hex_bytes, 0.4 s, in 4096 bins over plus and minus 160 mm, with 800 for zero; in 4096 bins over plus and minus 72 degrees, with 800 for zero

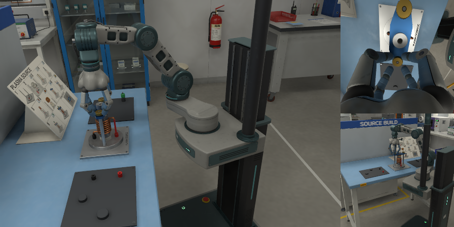R -284 482 942, 0 100 0, 85 0 -53, 38, tips 0 -28 157, 28 0 157, 0 29 158, -28 0 158. Base. Camera 1552, -1 47 88, 100 3 0

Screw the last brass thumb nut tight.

8047FE83B8017FE691D598008468017B68008008007AB801853800800800800800
